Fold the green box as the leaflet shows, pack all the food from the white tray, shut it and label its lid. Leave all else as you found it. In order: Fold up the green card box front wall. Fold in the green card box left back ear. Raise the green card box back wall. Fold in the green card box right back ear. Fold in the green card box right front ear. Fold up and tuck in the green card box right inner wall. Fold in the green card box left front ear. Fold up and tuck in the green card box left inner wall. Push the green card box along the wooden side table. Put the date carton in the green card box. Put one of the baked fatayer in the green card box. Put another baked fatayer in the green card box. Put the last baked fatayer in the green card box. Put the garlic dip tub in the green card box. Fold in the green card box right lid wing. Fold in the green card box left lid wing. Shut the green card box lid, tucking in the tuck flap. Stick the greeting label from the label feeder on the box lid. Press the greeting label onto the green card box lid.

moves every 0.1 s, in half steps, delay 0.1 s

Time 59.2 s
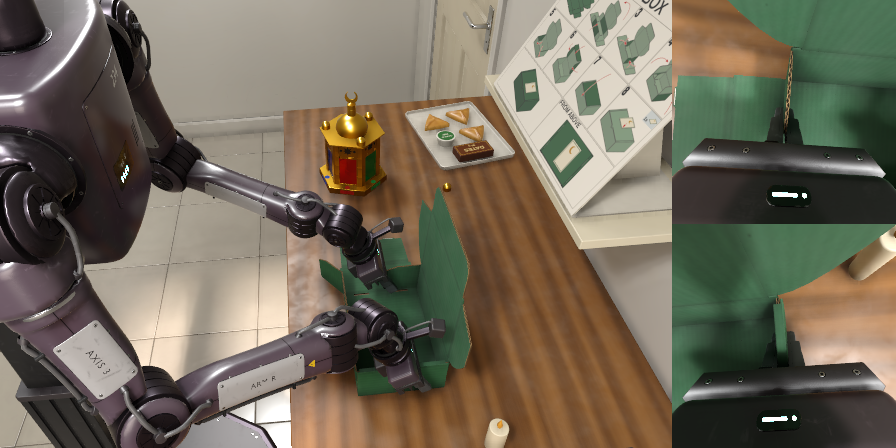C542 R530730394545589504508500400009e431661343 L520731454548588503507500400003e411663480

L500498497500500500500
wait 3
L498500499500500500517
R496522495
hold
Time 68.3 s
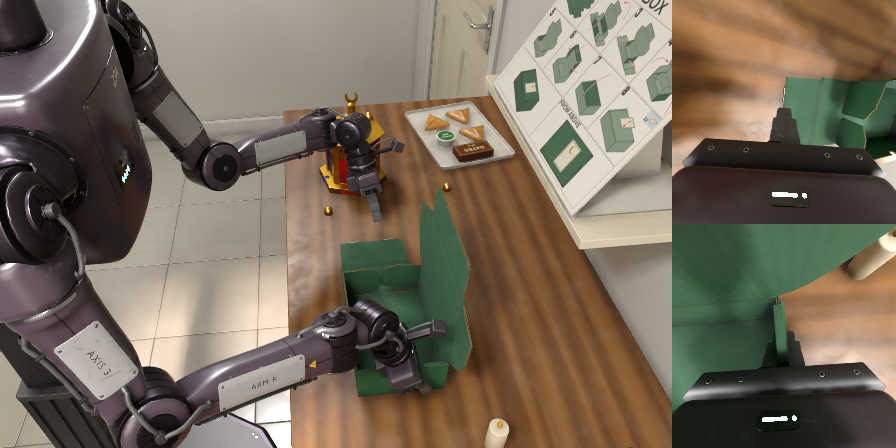C542 R530731393545589504508500400009e431661343 L515720497524592469509466406000e432659472

R495520496510500497500 L503540500
R497518498510500497500 L502536497
R497518498511500498500 L500526490
R496516499510500497500 L500508483498500499500
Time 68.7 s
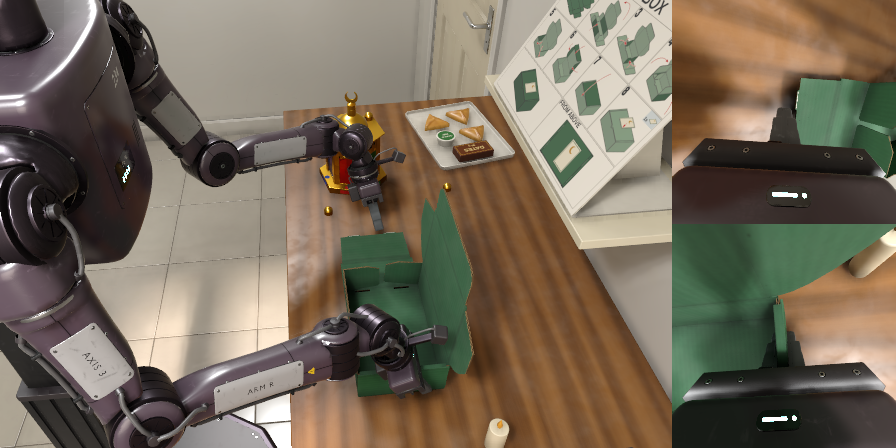C542 R530731393545589509508507401009e429662344 L516729497523592468508466406000e430659477

R496516499507500498500 L504478475492500497500
L504452468486498495500
R496518499498500496500 L503442460486498492500
R496518499494498495500 L502446454486498492500
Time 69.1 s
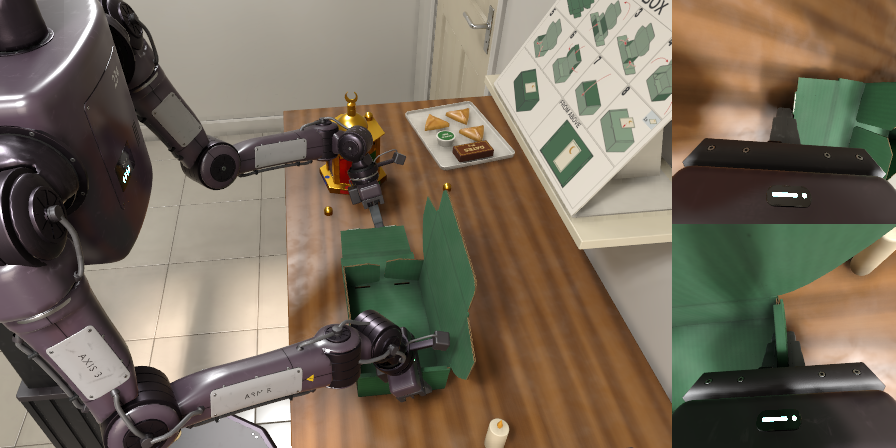C542 R530730393544589513507511401009e428662344 L516725492526589463508460409000e432659473

L502470461e507496490
Le489502534
L499500492e484504551
L498500496498500499500e483502552
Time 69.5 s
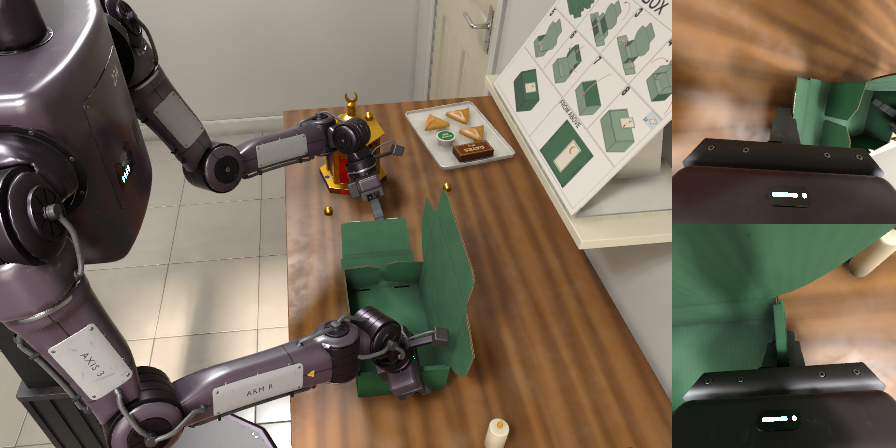C542 R530731393545589511508508401009e429662344 L517717487530586459508455411000e433658471

Le480500553
Le482496554
Le483494555
Le486490555
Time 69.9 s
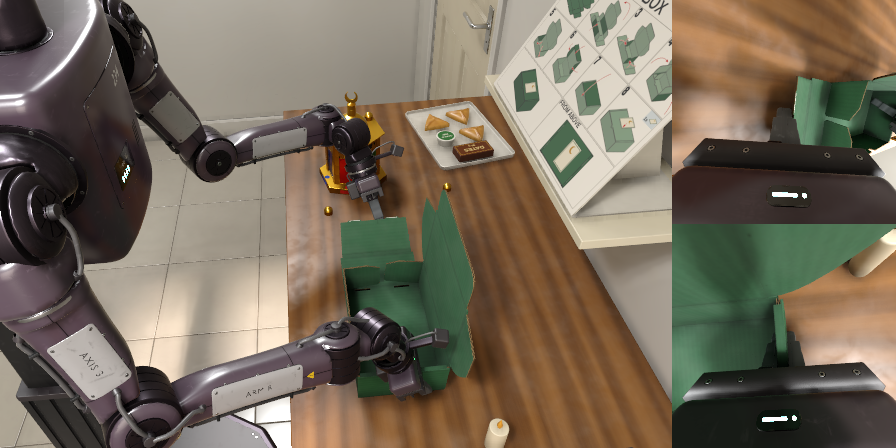C542 R530731393544589511508508401009e428662344 L517718486530586458507455411000e429658482

Le487486553
R496518502 Le490484553
Le490482553
Le493478552
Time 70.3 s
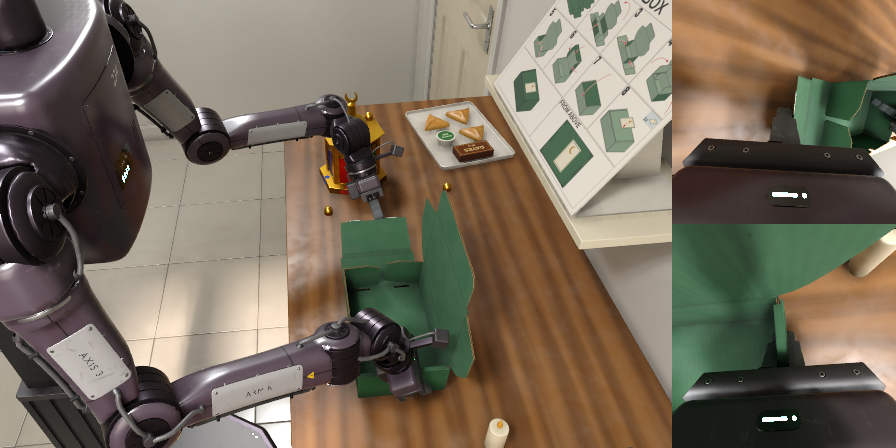C542 R530731393544589511508508401009e429662344 L517718486530586458507454411000e425656494

Le497474550
R495518504498500496500 L500492487498500499540e493482535
R495520504491500496500 L503482470495498494540e488500509
R495520504489500494500 L503476457493496492540
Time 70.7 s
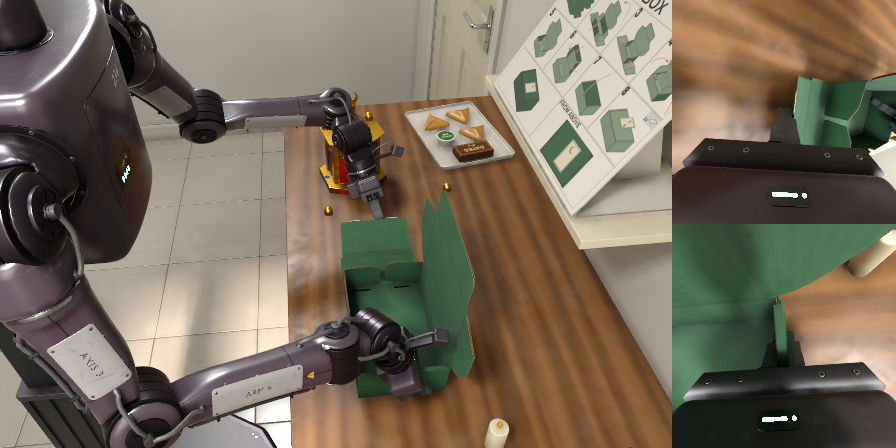C542 R530731393545589510508507401009e429662344 L517717486530586458507454412000e423651504

R496522502494500495500 L504472455494494491540
R496522502498500496500 L503474452496496492540
L505476444496496492532
L506484436496498492500
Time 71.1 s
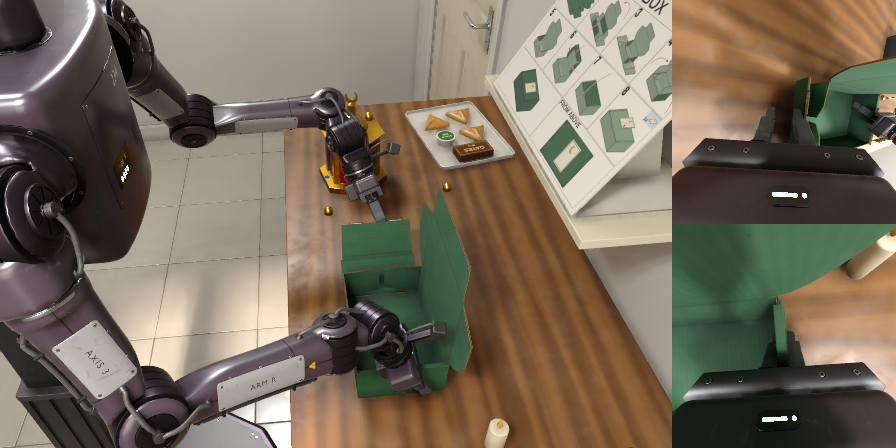C542 R530731393545589504508500400009e431661343 L517711478537582456508450414033e418654502

L508484440498498493500
L510486447499496494500
L513492452498496496500
L513500457496498495500
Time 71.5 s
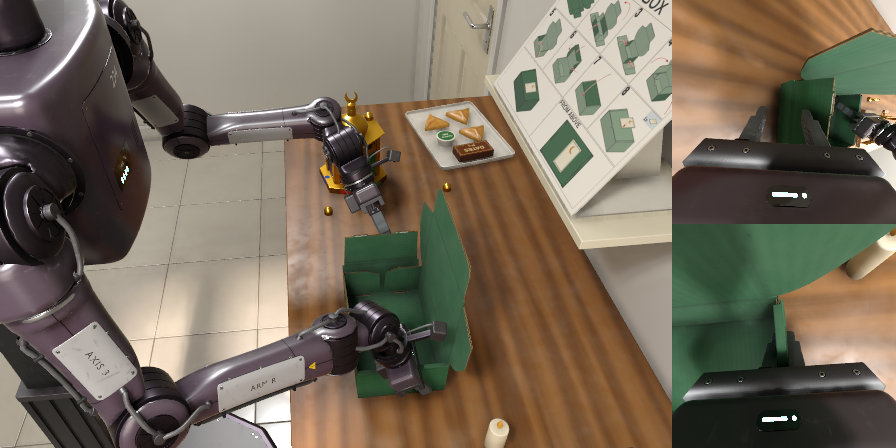C542 R530731393545589504508501400009e431661343 L519707465542579455507448415050e415657497

L510510460496498495500
L505520461498498496500
L502524461502498497500
L503528467512498497500
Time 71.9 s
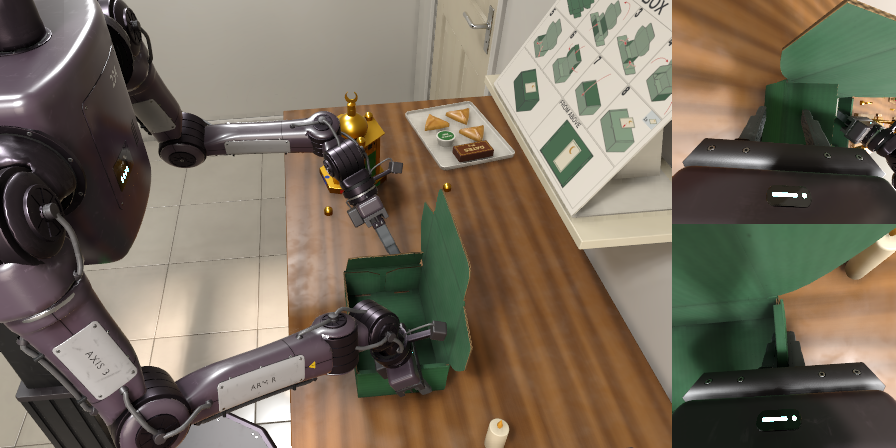C542 R530731393545589504507500400009e431661344 L521709456545576454507445416050e415659493

R496522502501498496500 L505532474526498499500
L509532484533498500500
L511532496534498498500
L508528503526498499500
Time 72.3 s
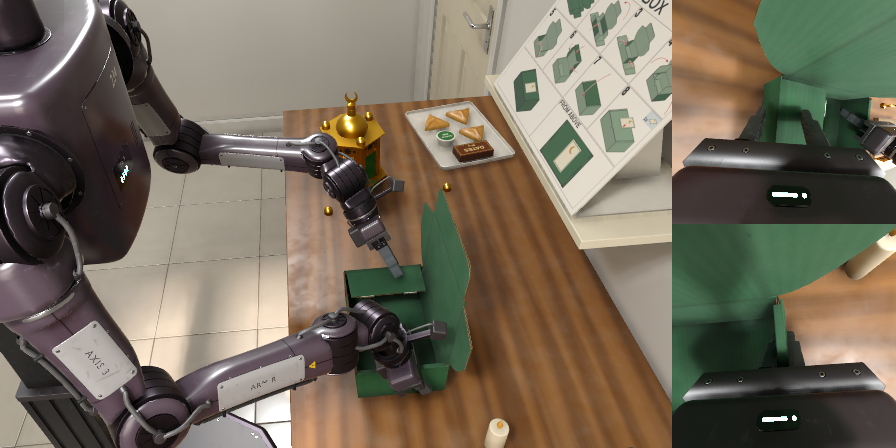C542 R530731393545589504507500400009e431661344 L522715450547582467507459409051e414660490

L504516505513498500500
L499506504
hold
L498504503502500501500
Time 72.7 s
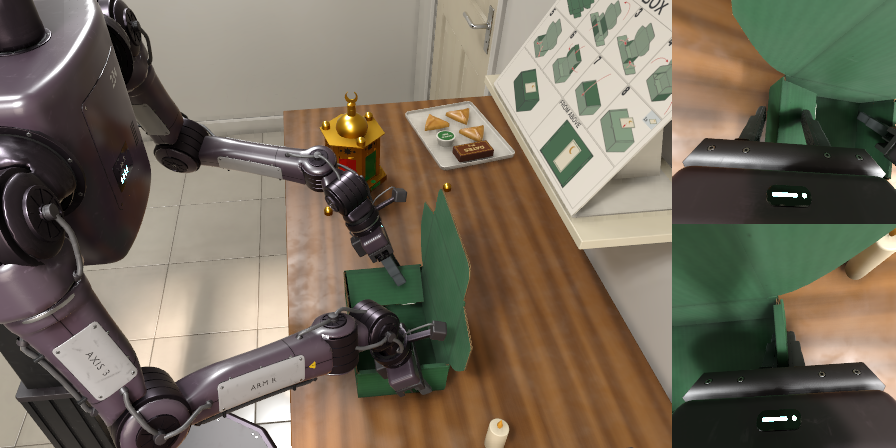C542 R530731393545589504507500400009e431661344 L523718450548585477508470405051e414660490

L500508507512500501500
L505518514524500501500
L507524518530500500500
L506528515529498502500
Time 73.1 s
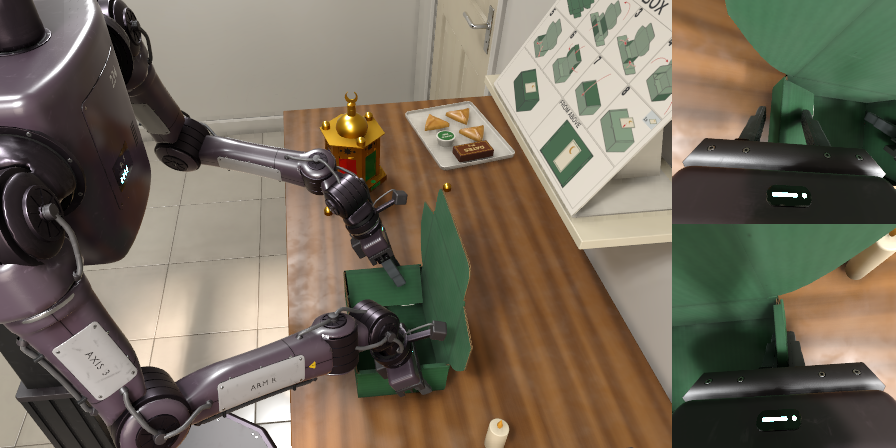C542 R530731393545589504507500400009e431661344 L523720451548586484508478403051e415659491

L506530512525498504500
L506530509523500503500
L504522508517500500500
hold
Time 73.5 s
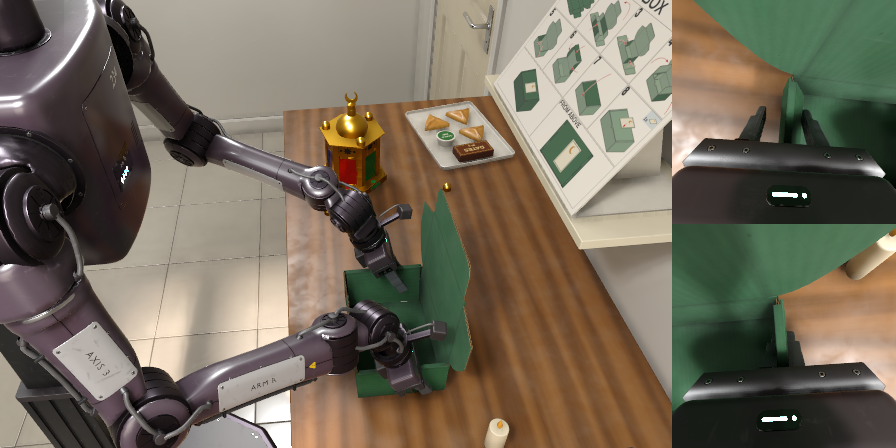C542 R530731393545589504507500400009e431661344 L524725453547588500508496400051e421658493

hold
L499504504502500501500
L499504504502500501493
hold
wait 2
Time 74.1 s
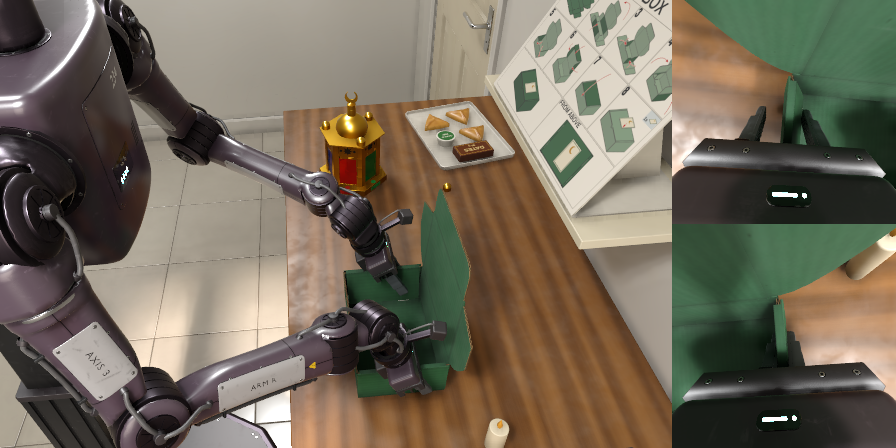C542 R530731393545589504508500400009e431661344 L525726453547588503508499400050e422657493

L500502507502500501493
hold
L502502511503498500493
hold
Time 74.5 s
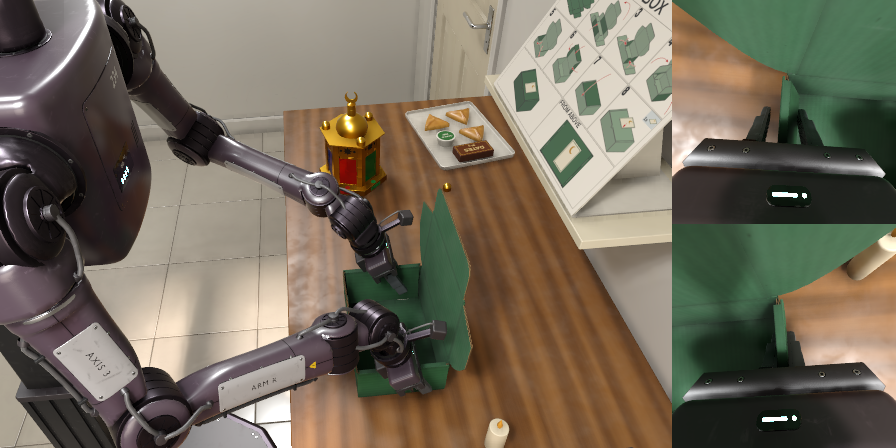C542 R530731393545589504508500400009e431661344 L524726453547588502508499400038e421657493

L501502516502498501493
hold
L502502517504498501493
hold
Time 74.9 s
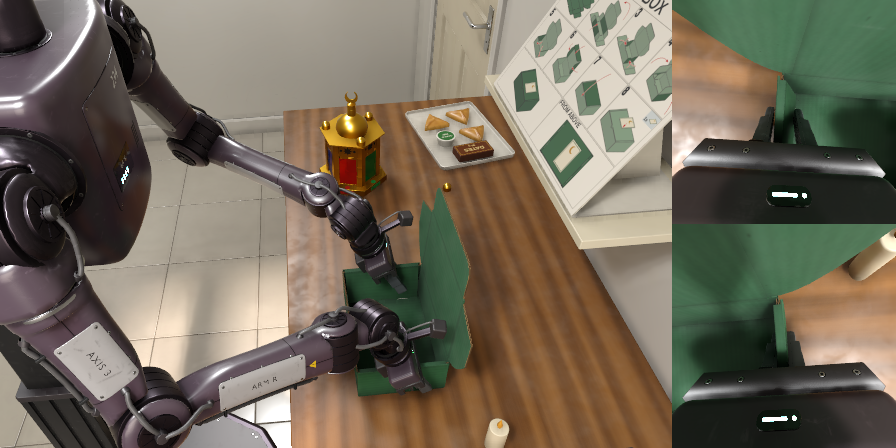C542 R530731394545589504508500400009e431661344 L524726452547588501507498400027e421658492

hold
L501502518504496501493
hold
L501504516506498499500
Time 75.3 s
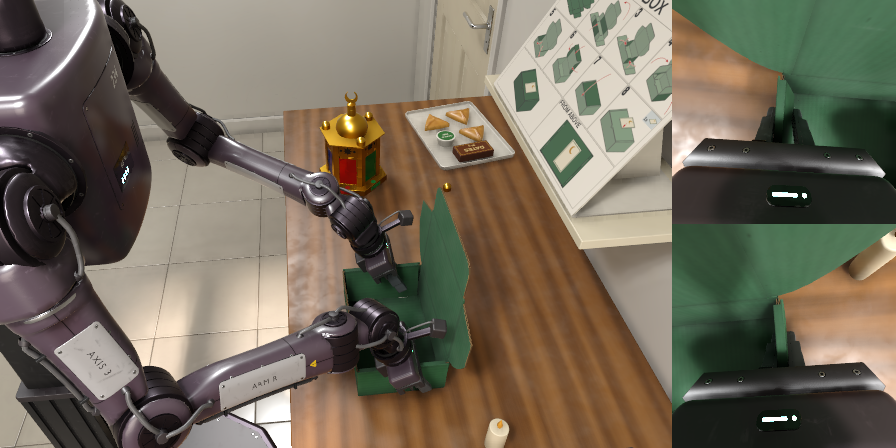C542 R530731394545589504508500400009e431661344 L524726452547588501508497400022e421658492

L502504514506498499493
hold
hold
hold
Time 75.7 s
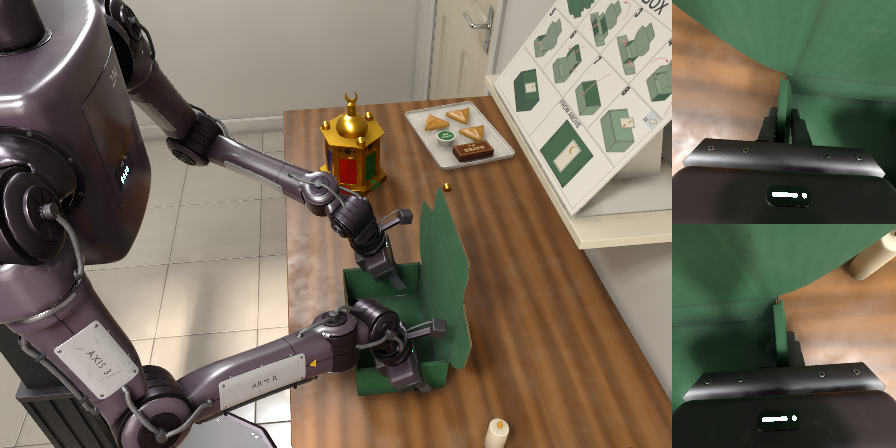C542 R530731394545589504508500400009e432661344 L524726453547588501508497400018e421658493

L502504511504500501493
L502504511502500501504
L500502510496498499504
L500500510488498499504
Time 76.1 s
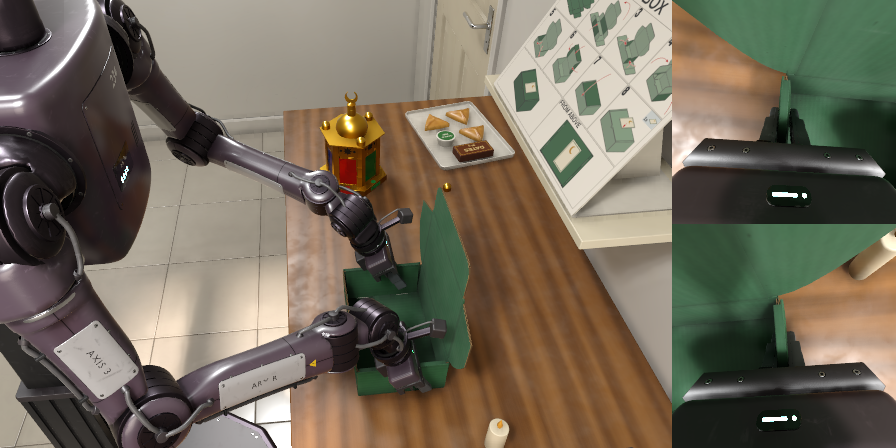C542 R530731394545589504508500400009e431661344 L524726453547588501508497400015e421658493

L501498508488498499504
L501498508493498500500
hold
L501498508503500500500
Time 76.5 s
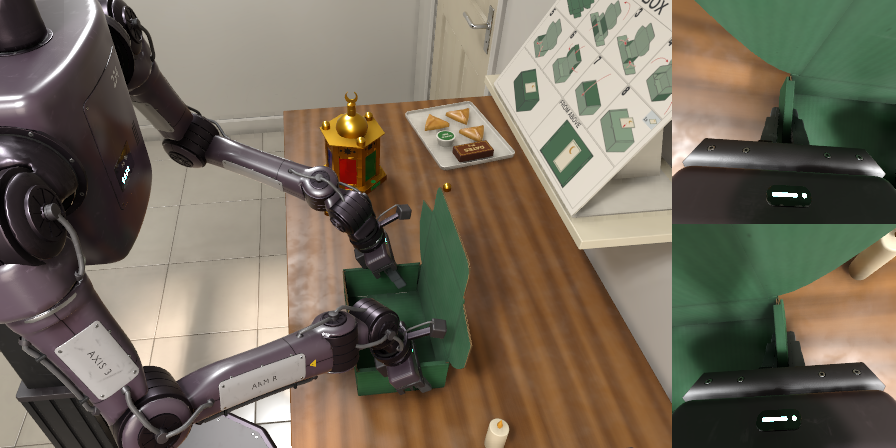C542 R530731394545589504508500400009e431661344 L524726453548588495508490401014e419658492

L502500507514500501500
L501502506519500502500
L501502506512498501504
hold
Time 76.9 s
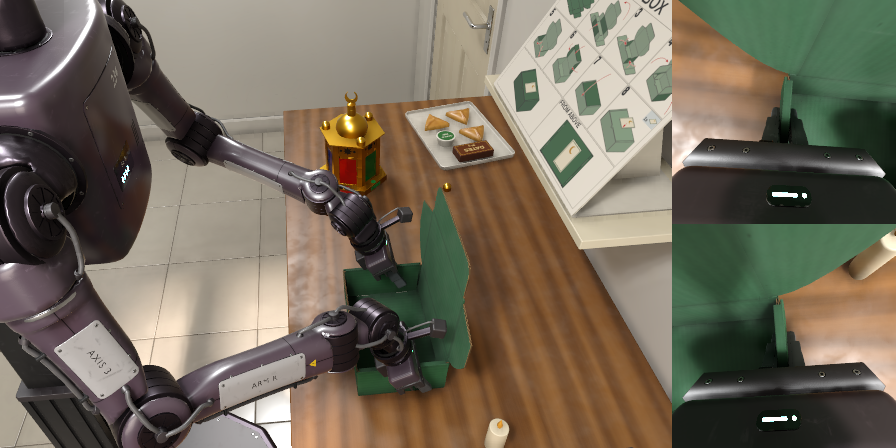C542 R530731394545589504508500400009e431661344 L525726453547588502508498400012e421658493

L500502503502500501504
hold
hold
L500520503500500500507
L500538503
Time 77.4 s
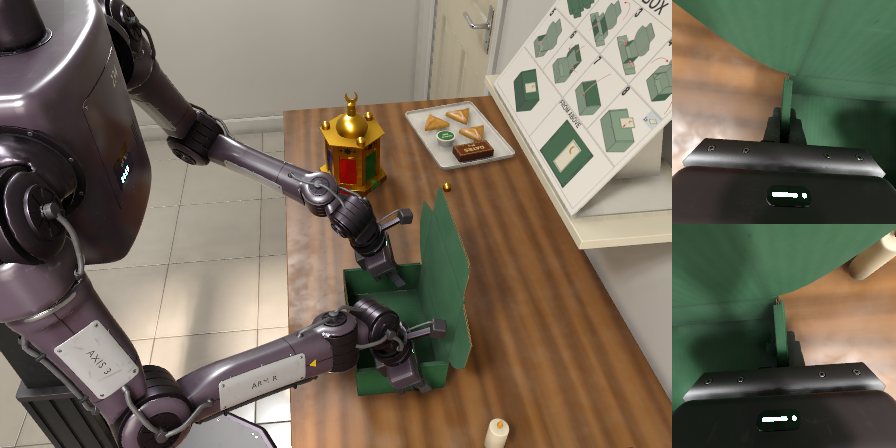C542 R530731394545589504508500400009e431661344 L524726454547588504508500400009e421657493

L499556504
L499568504
L499562504
hold
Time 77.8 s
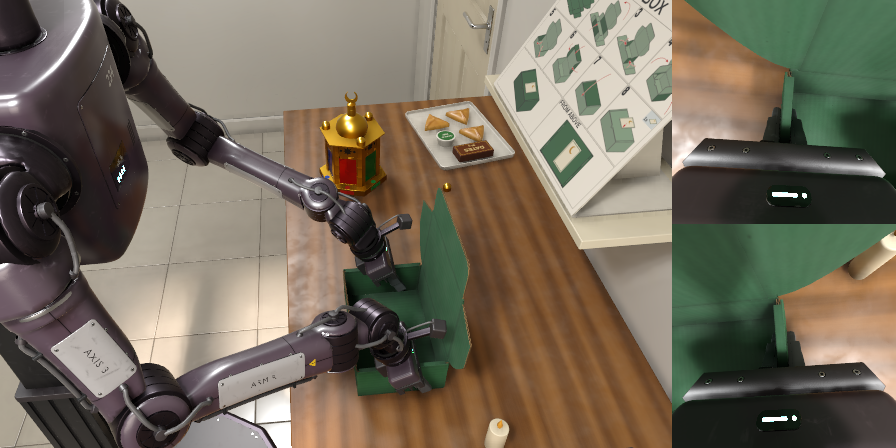C542 R530731394545589504508500400009e432661344 L525730454547588503508500400010e423657492

L499542504
L499540504
L499532504
L499522504
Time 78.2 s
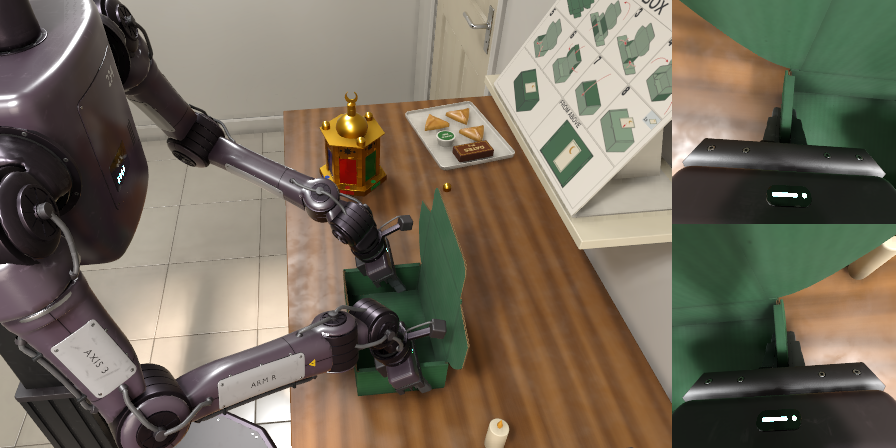C542 R530731394545589504508500400009e432661344 L525730454547588503508500400009e423658491

L499520504
hold
hold
R488504519501500498500 L489502524500500500490
R480490543500500500500 L479488547
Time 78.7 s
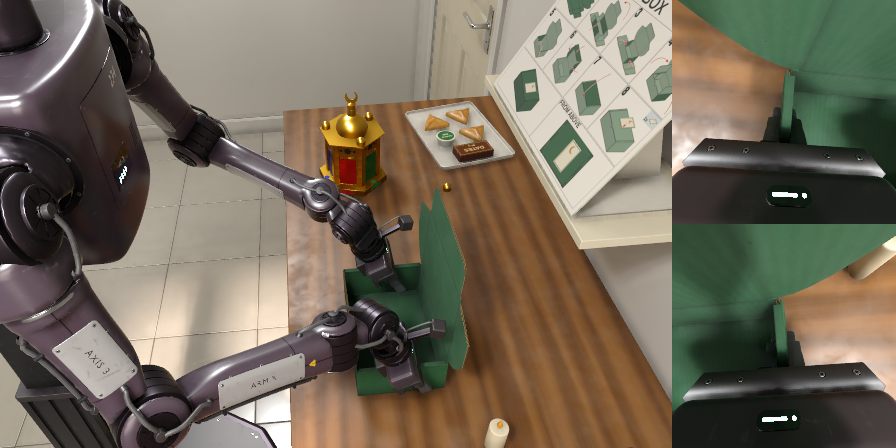C542 R530731394545589504508500400009e432661344 L525730454547588503508500400009e422658492

R474488561 L473484565
R468490566500502500500 L468486569e466486542
R463496565 L465494569500502497500
R468498561 L470496565
